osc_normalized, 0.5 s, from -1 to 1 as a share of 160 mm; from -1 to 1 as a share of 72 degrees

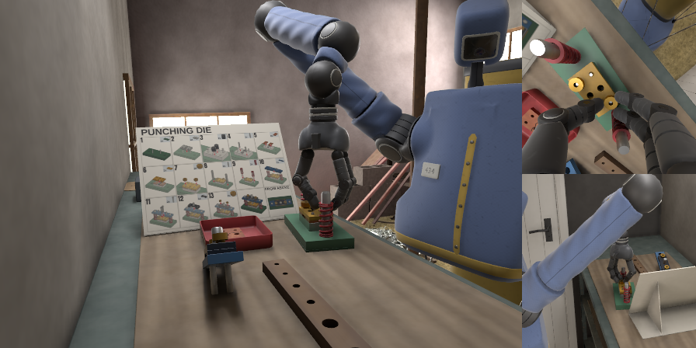R 556 -3 94, 0 1 -100, -54 84 0, 16, tips 0 -20 176, 15 19 177, -15 18 177. Camera 1019 637 281, -43 -89 -15, -90 44 -3

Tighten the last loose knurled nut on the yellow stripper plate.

[0.009, 0.011, 0.000, -0.003, -0.002, 0.640, 0.69, 0.000, -0.008, 0.000, 0.000, 0.024, 0.002, 0.000, 0.015, 0.001]
